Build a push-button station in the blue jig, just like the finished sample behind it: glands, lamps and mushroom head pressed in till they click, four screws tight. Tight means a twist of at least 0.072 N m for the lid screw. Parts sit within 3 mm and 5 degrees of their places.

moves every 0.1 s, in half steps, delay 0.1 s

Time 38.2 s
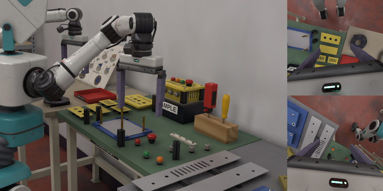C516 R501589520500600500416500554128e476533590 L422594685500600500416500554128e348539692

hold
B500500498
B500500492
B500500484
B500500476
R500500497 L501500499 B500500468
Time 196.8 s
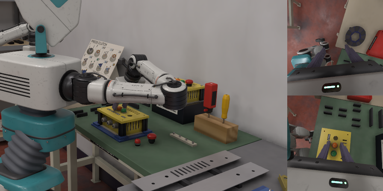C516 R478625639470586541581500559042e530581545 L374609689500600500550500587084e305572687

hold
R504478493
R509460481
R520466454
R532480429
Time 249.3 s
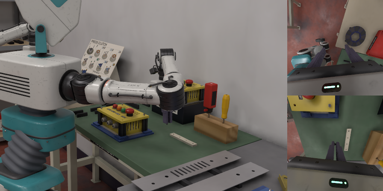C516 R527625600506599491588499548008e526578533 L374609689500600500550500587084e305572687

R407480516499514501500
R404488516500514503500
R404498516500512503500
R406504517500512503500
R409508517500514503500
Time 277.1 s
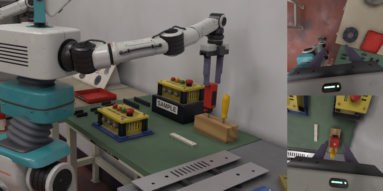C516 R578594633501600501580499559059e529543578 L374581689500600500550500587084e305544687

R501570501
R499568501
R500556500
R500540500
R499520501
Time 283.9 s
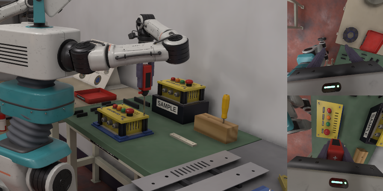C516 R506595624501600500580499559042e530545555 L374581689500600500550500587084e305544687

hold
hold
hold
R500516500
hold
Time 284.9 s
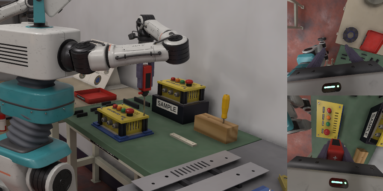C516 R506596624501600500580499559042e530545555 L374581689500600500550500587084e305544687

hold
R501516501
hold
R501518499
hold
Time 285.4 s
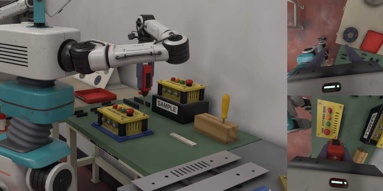C516 R506596624501600500579499561042e530545556 L374581689500600500550500587084e305544687

hold
hold
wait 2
R501516499501500501500
R501512499501494501500
R503506500500492500500
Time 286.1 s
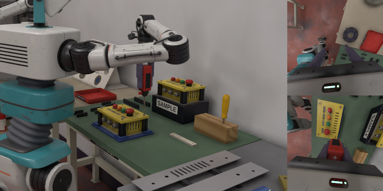C516 R506596624501600500579499562042e530545555 L374581689500600500550500587084e305544687

R501500501500494500500
R500488500500496500500
R496480504
R480482525500502500500
R464490548
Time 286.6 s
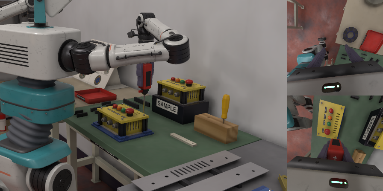C516 R505593625501600500576499565042e530544556 L374581689500600500550500587084e305544687

R454494566500504500500e494476578
R446496575500504500500e489474587
R443498578500504500500e483480590
R444500576501504501500e476484589
R447498573503504500500
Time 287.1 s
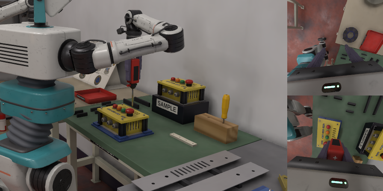C516 R491593644500600499579500562042e528539578 L374581689500600500550500587084e305544687

R451498566503504500500
R461498551
R475498534501502501500
R488498516
hold
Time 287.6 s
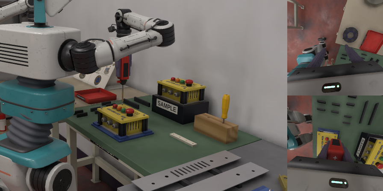C516 R481592659500600500580500559042e521536596 L374581690500600500550500587084e305544687

hold
hold
hold
R501504499
R501510499
R500514500
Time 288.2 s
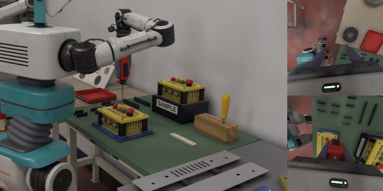C516 R481593659500600500580500559042e521536596 L374581689500600500550500587084e305544687

R500512500
R500512500
R500518500
hold
R503520500
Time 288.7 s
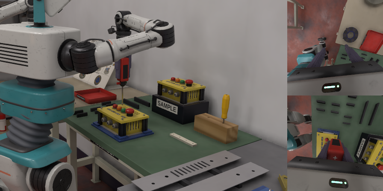C516 R481595659500600500581500559042e521537596 L374581689500600500550500587084e305544687

hold
hold
hold
R500520500
hold
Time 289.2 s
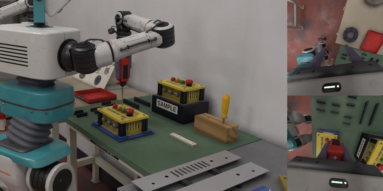C516 R481595659500600500580500559042e521538596 L374581689500600500550500587084e305544687

hold
hold
R503520500
hold
hold
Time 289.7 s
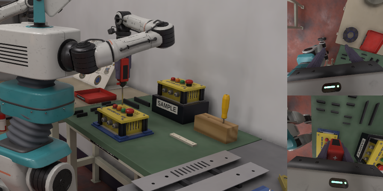C516 R481595659500600500580500559042e521538596 L374581689500600500550500587084e305544687

hold
hold
R500520500
hold
hold
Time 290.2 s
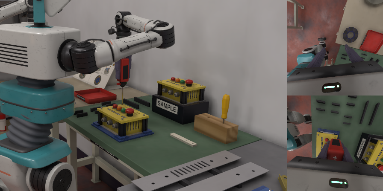C516 R481595659500600500581500559042e521538596 L374581689500600500550500587084e305544687

hold
hold
hold
hold
R503518500
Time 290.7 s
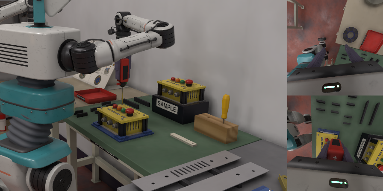C516 R481595659500600500580500559042e521538596 L374581689500600500550500587084e305544687

hold
hold
R500516500
R500518500
hold
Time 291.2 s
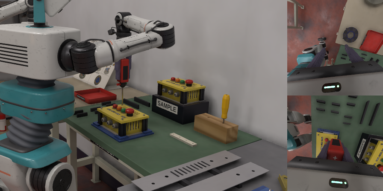C516 R481596659500600500580500560042e521538596 L374581689500600500550500587084e305544687

hold
hold
hold
hold
R503518500
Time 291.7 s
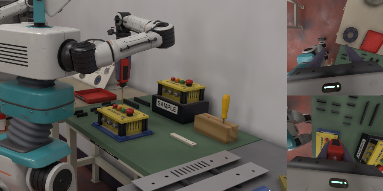C516 R481596659500600500579500561042e521538596 L374581689500600500550500587084e305544687

hold
hold
hold
R503514500500500500500
R503510500500494500500
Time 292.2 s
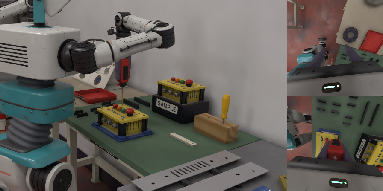C516 R481596659500600500579500561042e521538596 L374581689500600500550500587084e305544687

R503504500500494500500
R500496500500494500500
R496486496
R485476489
R459480471499504499500
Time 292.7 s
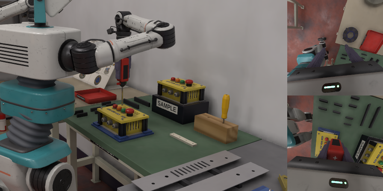C516 R480594658500600500576500565042e521538596 L374581690500600500550500587084e305544687

R435492452499506499500e494480500
R424498444500506500500e493480502
R424498444500508500500e492484506
R440496456499506501500e491488510
R459498471499504501500e493490507
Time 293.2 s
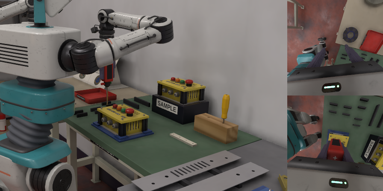C516 R462593645501600501580499560042e519533597 L374581689500600500550500587084e305544687

R478498485
hold
hold
hold
hold
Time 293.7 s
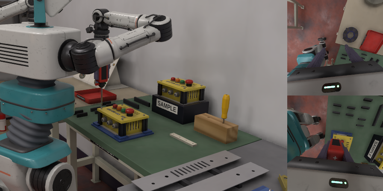C516 R458592642500600500581500559042e518532598 L374581689500600500550500587084e305544687

R500504500
R499510499
R499514499
R500512500
R500512500
R500516500
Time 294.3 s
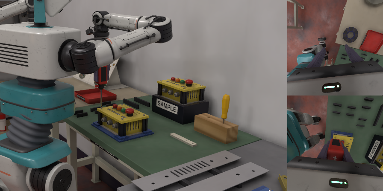C516 R458595642500600500581500559042e518533598 L374581689500600500550500587084e305544687

R500518500
hold
hold
R503518500
hold
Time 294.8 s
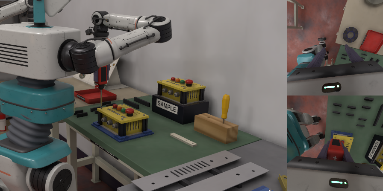C516 R458595642501600500581499559042e518533599 L374581689500600500550500587084e305544687

R501518499
hold
R500518500
hold
R501518499
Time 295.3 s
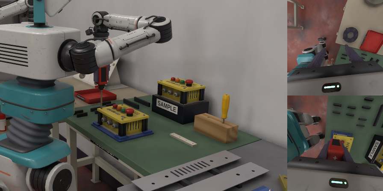C516 R458595642501600500581499559042e518533599 L374581689500600500550500587084e305544687

hold
hold
R501518501
hold
R501518499
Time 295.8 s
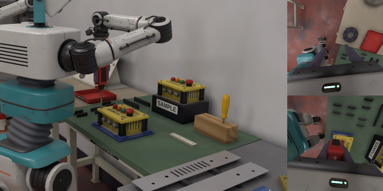C516 R458595642501600500581500559042e518533599 L374581689500600500550500587084e305544687

R501518499
hold
hold
R500518500
hold
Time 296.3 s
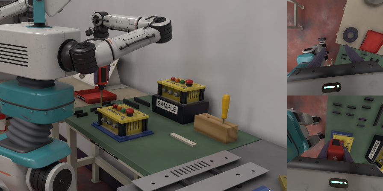C516 R458595642501600500581499559042e518533598 L374581689500600500550500587084e305544687

hold
R503516500
hold
hold
R500516500
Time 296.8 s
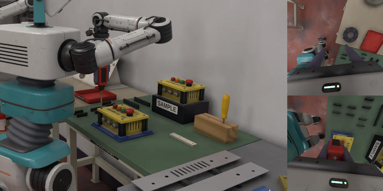C516 R458596642500600500581500559042e519534598 L374581689500600500550500587084e305544687

hold
R500518500
hold
hold
hold
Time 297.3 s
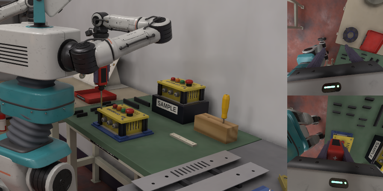C516 R458596642501600500580499560042e518534599 L374581689500600500550500587084e305544687

R501518499
hold
hold
hold
hold
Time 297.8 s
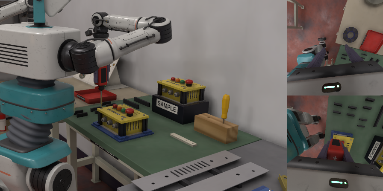C516 R458596642501600500579499561042e518534599 L374581689500600500550500587084e305544687

R503514500499498501500
R503510500499494501500
R501506499500492500500
R501498499500494500500
R500488500500496500500
R504478496
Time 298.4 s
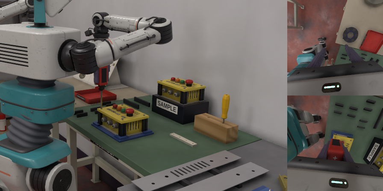C516 R458596642500600500577500564042e519534598 L374581689500600500550500587084e305544687

R519482474500502500500
R536490452
R548494435500504500500
R554498425e534510409
R556498424499504499500e531514401
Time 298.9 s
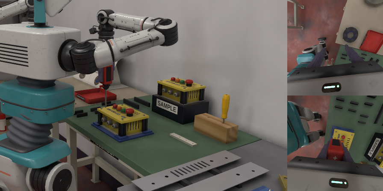C516 R465593633500600501578500563042e524535587 L374581689500600500550500587084e305544687

R556498424499506499500e523520397
R553498427e516522396
R551498432497504500500e508524402
R539498449
R525498466
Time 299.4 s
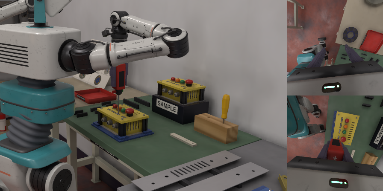C516 R480592612500600501580500560042e530540558 L374581689500600500550500587084e305544687

R512498484
hold
hold
R500498500
hold
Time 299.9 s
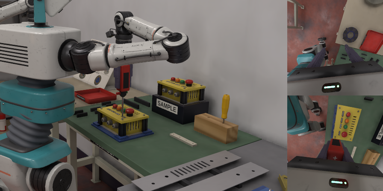C516 R484592608500600500580500560042e530542551 L374581689500600500550500587084e305544687

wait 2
R500504500
R500510500
R500514500
R500512500
R500512500
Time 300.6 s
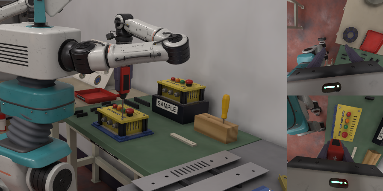C516 R484595608500600500580500560042e530543551 L374581689500600500550500587084e305544687

R500516500
hold
R503518500
hold
hold
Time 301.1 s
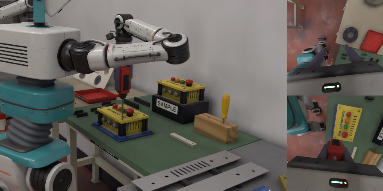C516 R484595608500600500580500560042e530544551 L374581689500600500550500587084e305544687

hold
R501518499
hold
hold
hold
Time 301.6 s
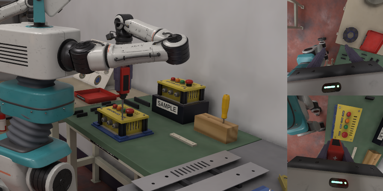C516 R483595608500600500580500560042e530544551 L374581689500600500550500587084e305544687

R500518500
hold
hold
hold
R501518499
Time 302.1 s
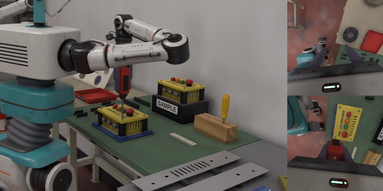C516 R483595608500600499580500560042e530544551 L374581689500600500550500587084e305544687

hold
hold
hold
hold
hold
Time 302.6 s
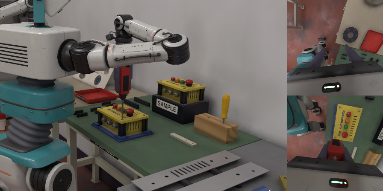C516 R483596608500600500580500560042e530544551 L374581689500600500550500587084e305544687

R501518499
hold
hold
hold
hold
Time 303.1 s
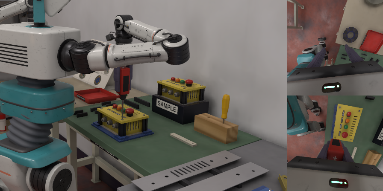C516 R483596608500600500580500560042e530544551 L374581689500600500550500587084e305544687

hold
R501516499500502500500
hold
hold
hold
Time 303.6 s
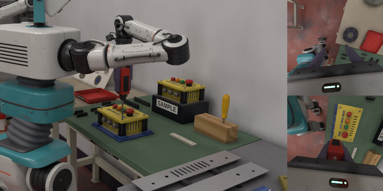C516 R483596608500600500579500561042e530544551 L374581689500600500550500587084e305544687

hold
hold
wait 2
R501514501500500500500
R501508501500494500500
R501502499500492500500
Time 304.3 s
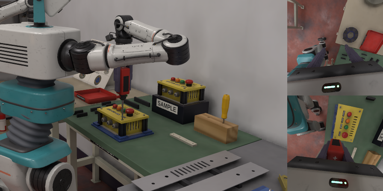C516 R483596608500600500579500561042e530544551 L374581689500600500550500587084e305544687

R501496499501494499500
R507484501
R517476505
R545484513
R578494522500502500500
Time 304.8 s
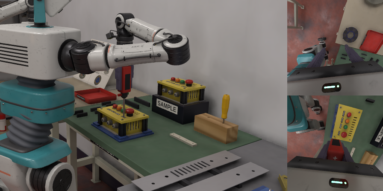C516 R485593608500600500576499565042e530544550 L374581689500600500550500587084e305544687

R596500525
R600502526501502499500
R600502526501502499500
R600502526500502497500e500500500
R600502526500502497500e502498507
